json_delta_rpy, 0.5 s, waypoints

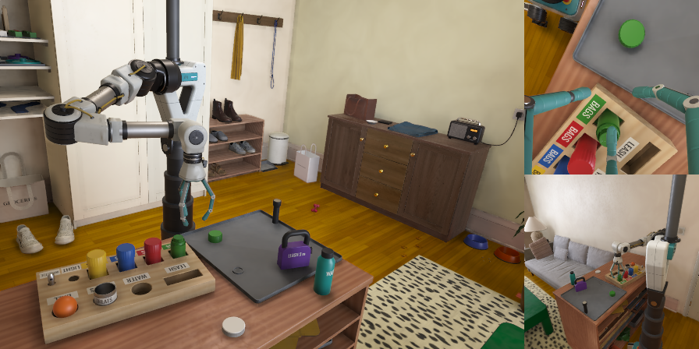R 398 -276 136, 0 0 -100, 99 -17 0, 66, tips 0 -39 199, 34 20 200, -34 20 200. Base. Camera 1262 -1061 738, -56 75 -35, 78 62 8

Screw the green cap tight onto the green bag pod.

{"arm": {"position": {"x": 2.8, "y": 97.0, "z": -35.5}, "rotation": {"roll": 0.1, "pitch": 0.1, "yaw": 47.7}, "grip": 0.37, "thumb": {"thumb_x": 0.0, "thumb_y": -0.2, "thumb_z": 0.0}, "index": {"index_x": 0.0, "index_y": -0.1, "index_z": 0.1}, "middle": {"middle_x": -0.1, "middle_y": 0.0, "middle_z": -0.1}}, "base": {"forward": 0.0, "left": -0.1, "turn_left": 0.0}}
